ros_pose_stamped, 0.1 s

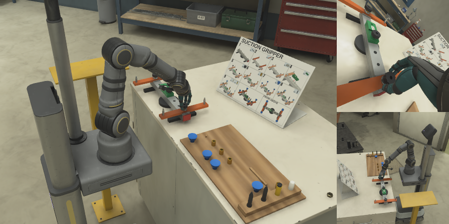R 430 130 984, 0 0 -100, 79 61 0, 36, tips 13 15 105, 19 63 106, 5 63 106. Base. Camera -215 -1050 1885, 35 74 -57, 90 -43 1
pose: {position: {x: 0.4298, y: 0.1296, z: 0.9841}, orientation: {x: -0.442, y: -0.897, z: 0.002, w: 0.000}}
gripper: {position: 0.0357}
thumb: {thumb_x: 0.0126, thumb_y: 0.0149, thumb_z: 0.1046}
index: {index_x: 0.0195, index_y: 0.0632, index_z: 0.1057}
middle: {middle_x: 0.0048, middle_y: 0.0633, middle_z: 0.1057}
base: {forward: 0.0000, left: 0.0000, turn_left: 0.000}

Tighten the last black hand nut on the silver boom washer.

pose: {position: {x: 0.4294, y: 0.1302, z: 0.9845}, orientation: {x: -0.251, y: -0.968, z: 0.002, w: 0.000}}
gripper: {position: 0.0359}
thumb: {thumb_x: 0.0121, thumb_y: 0.0147, thumb_z: 0.1046}
index: {index_x: 0.0195, index_y: 0.0633, index_z: 0.1057}
middle: {middle_x: 0.0048, middle_y: 0.0634, middle_z: 0.1057}
